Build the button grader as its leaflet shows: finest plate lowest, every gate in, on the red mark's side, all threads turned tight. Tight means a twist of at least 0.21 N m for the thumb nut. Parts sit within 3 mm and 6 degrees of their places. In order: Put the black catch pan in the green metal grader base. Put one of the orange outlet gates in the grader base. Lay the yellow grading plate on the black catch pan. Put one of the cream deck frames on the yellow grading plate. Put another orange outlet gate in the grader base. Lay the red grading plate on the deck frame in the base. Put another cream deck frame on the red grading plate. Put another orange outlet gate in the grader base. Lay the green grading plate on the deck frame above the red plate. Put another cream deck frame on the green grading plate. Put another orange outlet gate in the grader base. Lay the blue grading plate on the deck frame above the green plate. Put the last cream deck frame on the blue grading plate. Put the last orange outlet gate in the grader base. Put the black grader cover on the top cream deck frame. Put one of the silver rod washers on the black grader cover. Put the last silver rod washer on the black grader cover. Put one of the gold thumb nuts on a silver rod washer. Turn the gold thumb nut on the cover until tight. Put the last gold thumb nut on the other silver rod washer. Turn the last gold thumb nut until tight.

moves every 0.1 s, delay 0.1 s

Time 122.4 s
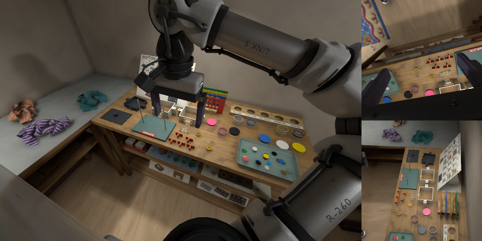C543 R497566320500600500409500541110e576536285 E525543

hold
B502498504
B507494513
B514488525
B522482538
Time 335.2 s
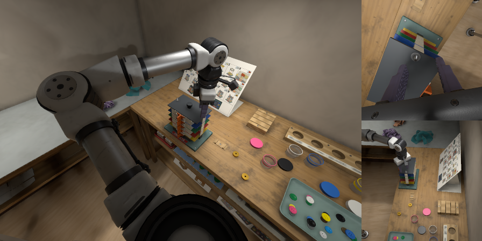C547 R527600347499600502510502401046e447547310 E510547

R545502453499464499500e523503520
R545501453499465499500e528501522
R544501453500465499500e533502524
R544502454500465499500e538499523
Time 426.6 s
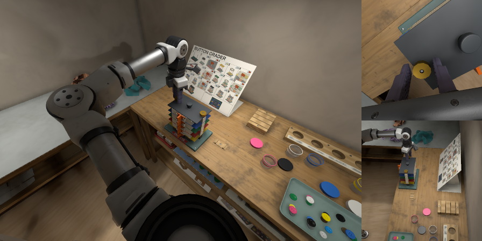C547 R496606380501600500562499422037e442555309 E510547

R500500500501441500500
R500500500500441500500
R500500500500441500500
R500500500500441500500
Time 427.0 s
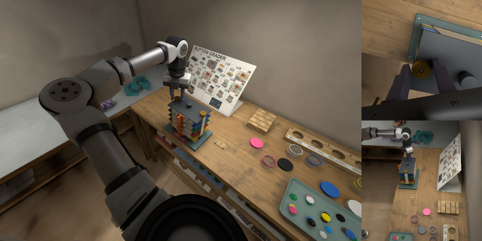C547 R496607380501600500600499496037e443550308 E510547

R500500499500441500500e499501500
R500500500500441500500e498505501
R500500500500441500500
R500499500500441500500e500501500
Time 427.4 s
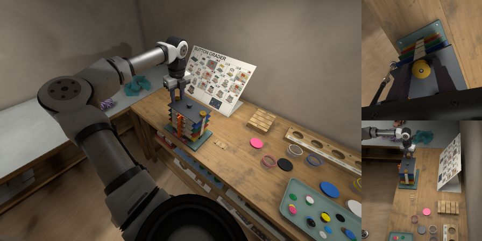C547 R497607380501600500569499573037e443549307 E510547

R500500500500445500500
R499501501500464500500
Re500499500
hold
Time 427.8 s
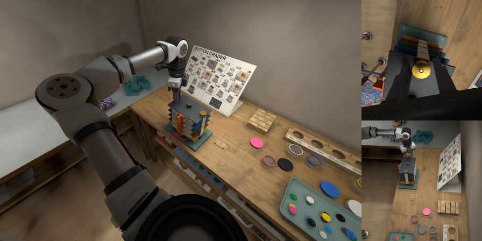C547 R496606380501600500522499597037e443549307 E510547

R501500500500500500500
hold
hold
R500500500500500500480
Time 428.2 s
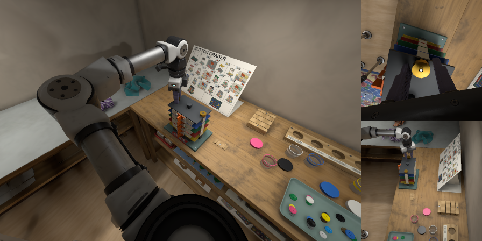C547 R497607380501600500522499598037e443549307 E510547

hold
hold
hold
R500500500
hold
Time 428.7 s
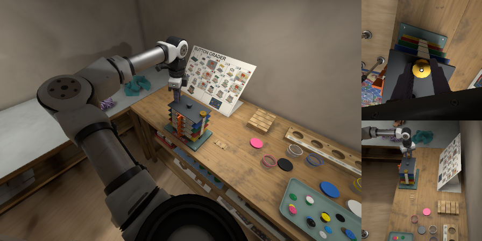C547 R497607380501600500522500598027e443549307 E510547

R500500500500504500500
R500500500500524500500
R500500500500546500500
R500500500500557500500
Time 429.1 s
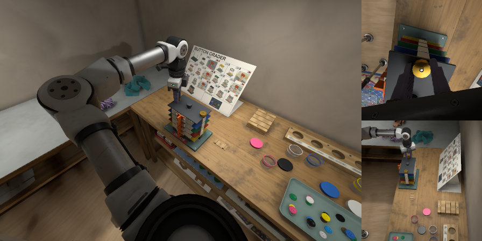C547 R496607380501600500543499590027e442551308 E510547

R500501500500557500500
R500501501500544500500
R500501501500529500500
R500501501500522500500
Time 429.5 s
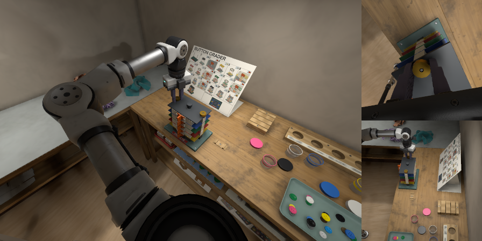C547 R496607380501600500591499541027e442555309 E510547

R500501501500520500500
R501501501500520500500
R501501501500520500500
R501501501500520500500
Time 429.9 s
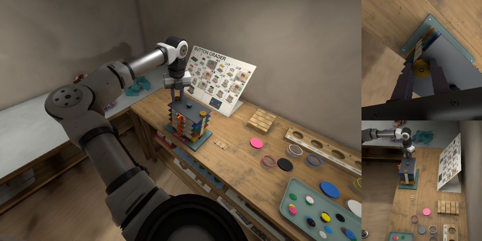C547 R496607380501600500599499513027e441556309 E510547

R501501501500520500500
R501501501500520500500
R501501501500520500500
R501501501500520500500
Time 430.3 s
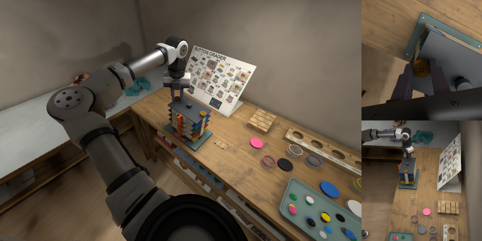C547 R496607380501600500599499485027e441558309 E510547

R501501501500520500500
R501501501500520500500
R500500500500495500500
hold
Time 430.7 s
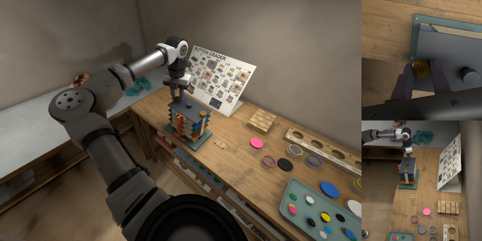C547 R496607380500600500592500461028e441558309 E510547

hold
hold
hold
R500500500500509500500
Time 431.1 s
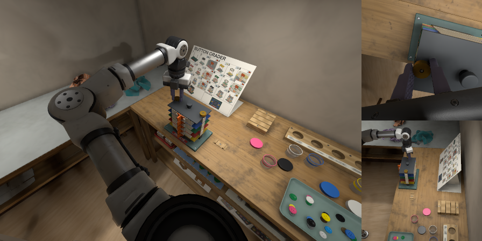C547 R496607380501600500596500472027e441558309 E510547

R500500500500519500500
R500500500500525500500
R500500500500525500500
R500500500500525500500
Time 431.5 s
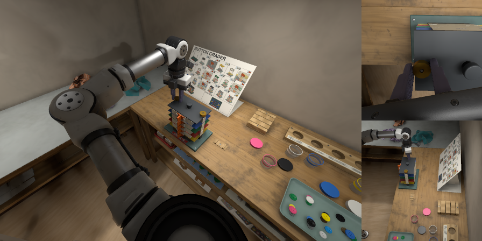C547 R496607380501600501583500444028e441559309 E510547

R500500500500524500500
R500500500500524500500
R500500500500525500500
R500500500500525500500
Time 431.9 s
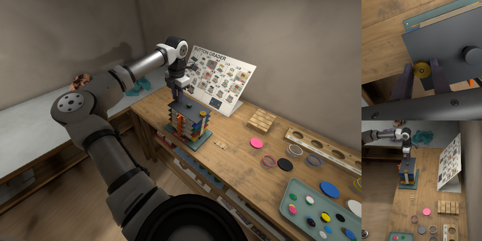C547 R496607380501600501559500419028e441561310 E510547

R500500500499525500500
R500500500499524500500
R500500500500523500500
R500501500500514500500
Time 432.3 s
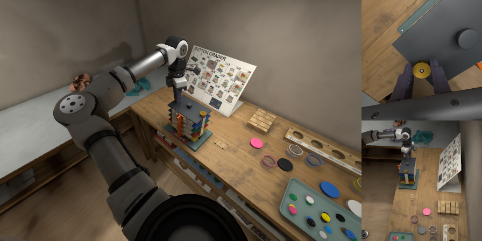C547 R496607380501600500532500405027e441562310 E510547

R499501499500506500500
hold
hold
R500501500500501500513
hold
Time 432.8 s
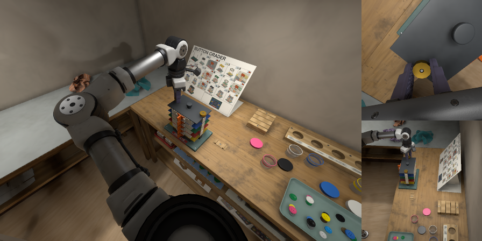C547 R496607380501600501524500403027e441562310 E510547

hold
hold
hold
hold
R500491500
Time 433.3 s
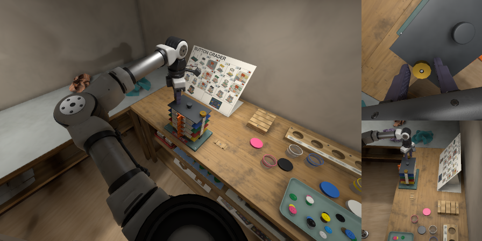C547 R496607380501600501523500403040e441562310 E510547

R499482499500500500540
R495471494500500500540
R488465487500500500540e495477487
R478463477500500500540e487470474
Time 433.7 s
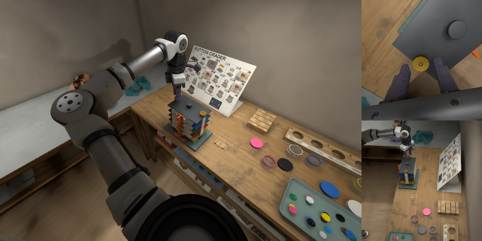C547 R495600379501600501523500403040e441559309 E510547

R470466468500500500540e480475465
R467469464500499500540
R469472467499499500540
R477479476499500500531
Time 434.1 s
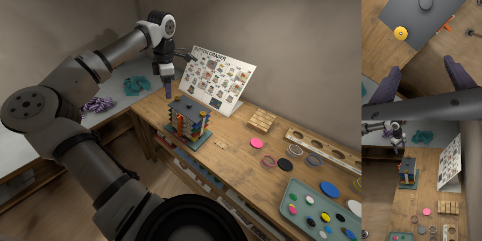C547 R483584366501600501524501403086e432548292 E510547

R486487484
R493494492
hold
hold
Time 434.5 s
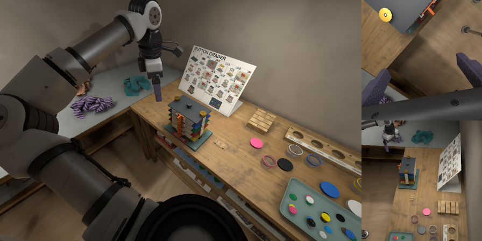C547 R477579360501600501524501403110e429547288 E510547

hold
hold
hold
hold
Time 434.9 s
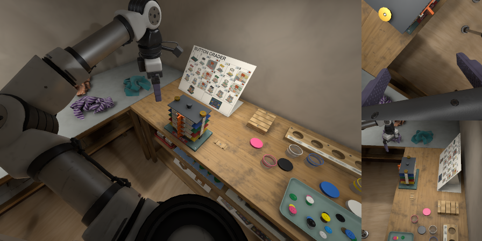C547 R477579360501600501524500403110e430547288 E510547

hold
hold
hold
hold
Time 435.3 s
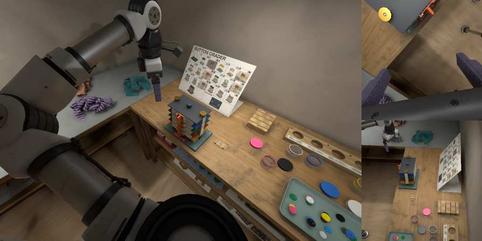C547 R477579360501600500524500403110e430547288 E510547

hold
hold
hold
hold
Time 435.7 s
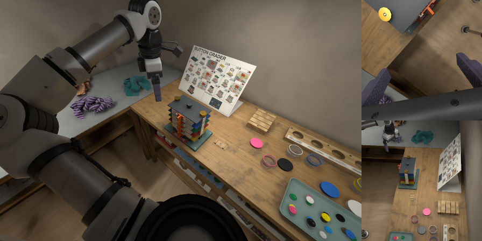C547 R477579360501600500524500403110e430547288 E510547

done
